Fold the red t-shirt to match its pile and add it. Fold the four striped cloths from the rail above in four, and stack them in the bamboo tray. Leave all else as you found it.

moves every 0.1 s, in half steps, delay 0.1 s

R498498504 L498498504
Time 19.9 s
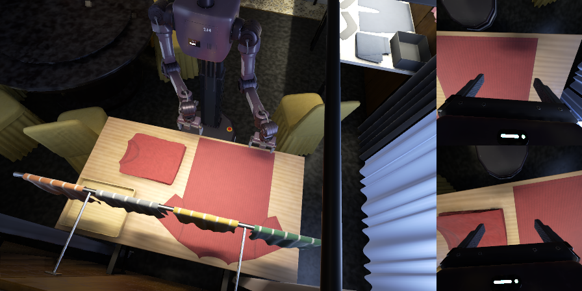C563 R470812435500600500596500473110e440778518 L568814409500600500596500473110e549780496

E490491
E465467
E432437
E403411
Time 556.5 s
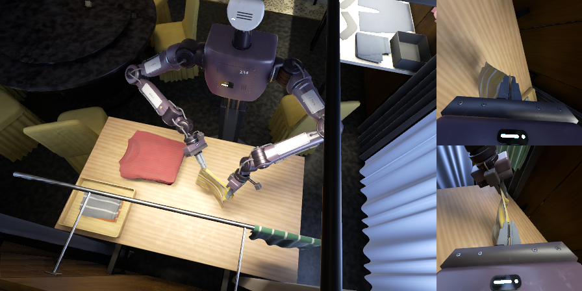C563 R491783367542553426434462435003e407743473 L519797336463580454446441440003e613707380

R480506492495518505500 L495468485485488499500
R482506494497516505500e513520505 L495472487487488499500
R483508496497514507500 L496478489489490498500
L501488494494494499500
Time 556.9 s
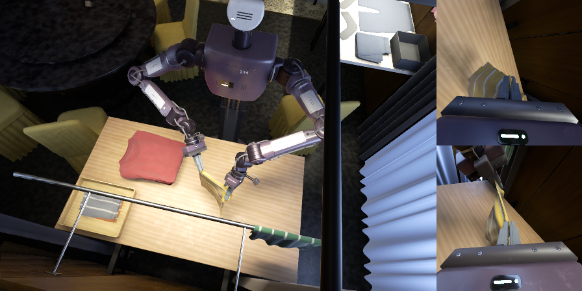C563 R487784364531551419428458446003e409746475 L517791332469575441451434442003e609706379

L503494497
hold
hold
hold
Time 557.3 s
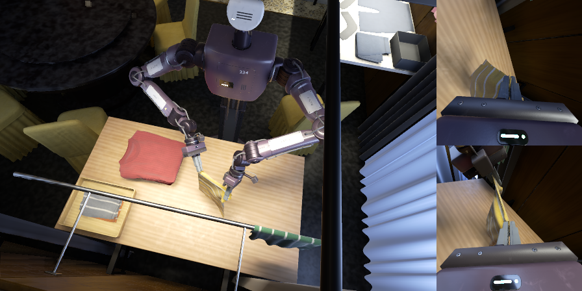C563 R486784364528550418427456448003e410747475 L516789332471573438453433443003e608706378

hold
hold
hold
hold
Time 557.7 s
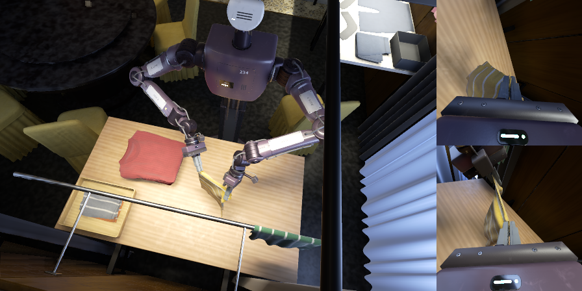C563 R486784364528550418427456448003e410747475 L516789332471573438453433443003e608706378

hold
hold
hold
hold
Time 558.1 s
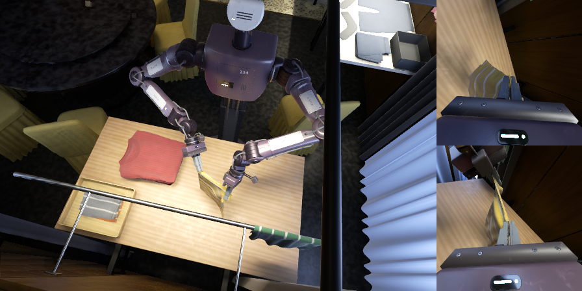C563 R486784364528550418427456448003e410747475 L516789332471573438453433443003e608706378

hold
hold
hold
hold
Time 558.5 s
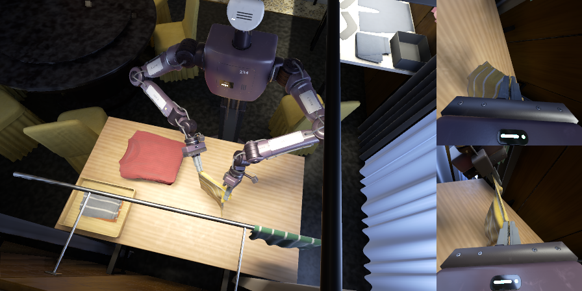C563 R486784364528550418427456448003e410747475 L516789332471573438453433443003e608706378

hold
hold
hold
hold
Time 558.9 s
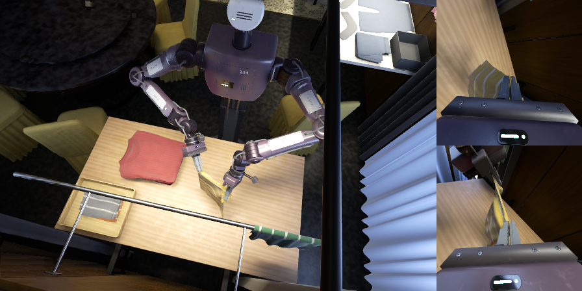C563 R486784364528550418427456448003e410747475 L516789332471573438453433443003e608706378

hold
hold
hold
R483514487498502502500 L490512482498500500500
R469524470499502504500 L476522464497500503500
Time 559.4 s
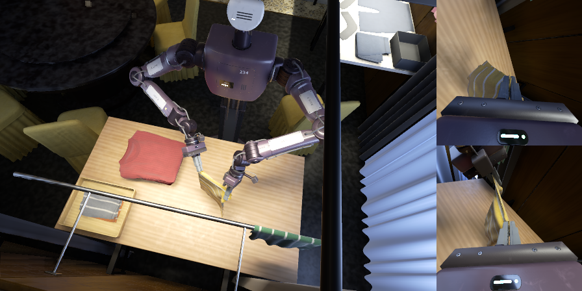C563 R486784364528550418427456448003e410747475 L516789332471573438453433443003e608706378

R461528463499500504500 L468526458
R461528461497500505500 L468526458497502503500e461514490
R463528463 L469524460e459514490
R467528468499500504500 L472524463497500503500e459518492
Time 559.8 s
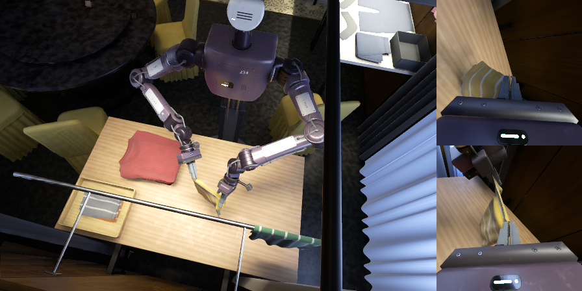C563 R479790355526548417427453450003e411749473 L509795323470571437454431445003e600710376

R472532475 L479530470
R479540480 L485536477
R480544482500502502500 L487540478
R483542485 L490540482
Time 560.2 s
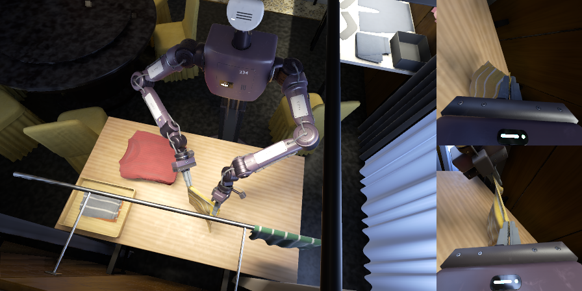C563 R473797348526548416428452450003e413751470 L503801316469570435454430446003e591714375

R498536502 L506536499
R513528522504500499500 L520528518502500500500
R521526530 L528526527503500497500
R524526534504500499500 L531524528503502497500
